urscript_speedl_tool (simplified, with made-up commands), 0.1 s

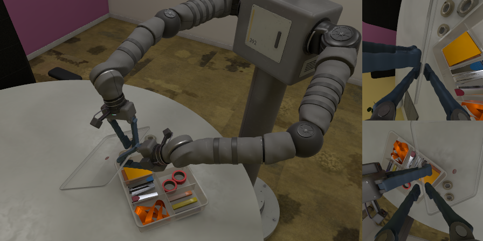R -129 746 736, 24 97 -9, -89 26 37, 14. L -154 787 698, -77 55 32, 51 83 -21, 2. Camera 916, 3 65 76, 100 -5 0

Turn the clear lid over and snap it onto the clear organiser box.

right: speedl(in_tool([0.005, 0.008, -0.003, 0.00, 0.00, 0.00]), a=5)
right: rq_move(226)
left: speedl(in_tool([0.000, 0.000, 0.000, 0.00, 0.00, 0.00]), a=5)
left: rq_move(255)
